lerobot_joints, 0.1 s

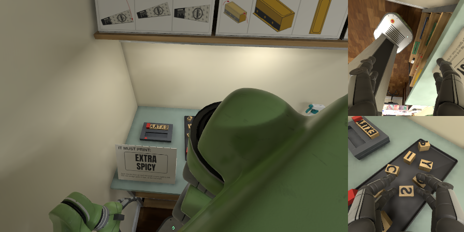R joints 84 -16 35 73 74 -100 41, 289 -566 859, 69 -8 -72, -11 -99 0, 43, tips 18 -29 147, 18 29 147, -18 29 147, -18 -29 147. L joints -33 -50 73 90 131 157 -73, 249 1 968, -22 -21 -95, 69 -72 0, 126, tips 18 74 147, 18 -74 147, -18 -74 147, -18 74 147. Torso joints 785. Base. Head -50 49. Camera 81 -61 1629, 42 -51 -75, -77 -64 0
{"right_j1.pos": 84.3, "right_j2.pos": -16.2, "right_j3.pos": 35.5, "right_j4.pos": 73.2, "right_j5.pos": 74.2, "right_j6.pos": -100.1, "right_j7.pos": 41.2, "right_grip.pos": 34, "right_thumb_x.pos": 18.4, "right_thumb_y.pos": -29.4, "right_thumb_z.pos": 146.9, "right_index_x.pos": 18.4, "right_index_y.pos": 29.3, "right_index_z.pos": 146.8, "right_middle_x.pos": -18.4, "right_middle_y.pos": 29.3, "right_middle_z.pos": 146.8, "right_ring_x.pos": -18.4, "right_ring_y.pos": -29.0, "right_ring_z.pos": 146.8, "left_j1.pos": -32.8, "left_j2.pos": -49.6, "left_j3.pos": 72.6, "left_j4.pos": 90.2, "left_j5.pos": 131.2, "left_j6.pos": 156.8, "left_j7.pos": -73.1, "left_grip.pos": 100, "left_thumb_x.pos": 18.4, "left_thumb_y.pos": 74.0, "left_thumb_z.pos": 146.6, "left_index_x.pos": 18.4, "left_index_y.pos": -74.1, "left_index_z.pos": 146.5, "left_middle_x.pos": -18.4, "left_middle_y.pos": -74.1, "left_middle_z.pos": 146.5, "left_ring_x.pos": -18.4, "left_ring_y.pos": 74.1, "left_ring_z.pos": 146.5, "t1.pos": 784.7, "forward.pos": 0.0, "left.pos": 0.0, "turn_left.pos": 0.0, "pan.pos": -50.1, "tilt.pos": 48.7}

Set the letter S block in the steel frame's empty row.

{"right_j1.pos": 84.2, "right_j2.pos": -16.3, "right_j3.pos": 35.5, "right_j4.pos": 73.3, "right_j5.pos": 74.2, "right_j6.pos": -100.1, "right_j7.pos": 41.2, "right_grip.pos": 28, "right_thumb_x.pos": 18.4, "right_thumb_y.pos": -23.4, "right_thumb_z.pos": 146.9, "right_index_x.pos": 18.4, "right_index_y.pos": 24.3, "right_index_z.pos": 146.8, "right_middle_x.pos": -18.4, "right_middle_y.pos": 24.3, "right_middle_z.pos": 146.8, "right_ring_x.pos": -18.4, "right_ring_y.pos": -24.0, "right_ring_z.pos": 146.8, "left_j1.pos": -32.8, "left_j2.pos": -49.6, "left_j3.pos": 72.6, "left_j4.pos": 90.2, "left_j5.pos": 131.2, "left_j6.pos": 156.8, "left_j7.pos": -73.1, "left_grip.pos": 100, "left_thumb_x.pos": 18.4, "left_thumb_y.pos": 74.0, "left_thumb_z.pos": 146.6, "left_index_x.pos": 18.4, "left_index_y.pos": -74.1, "left_index_z.pos": 146.5, "left_middle_x.pos": -18.4, "left_middle_y.pos": -74.1, "left_middle_z.pos": 146.5, "left_ring_x.pos": -18.4, "left_ring_y.pos": 74.1, "left_ring_z.pos": 146.5, "t1.pos": 784.7, "forward.pos": 0.1, "left.pos": 0.0, "turn_left.pos": 0.0, "pan.pos": -50.0, "tilt.pos": 48.7}
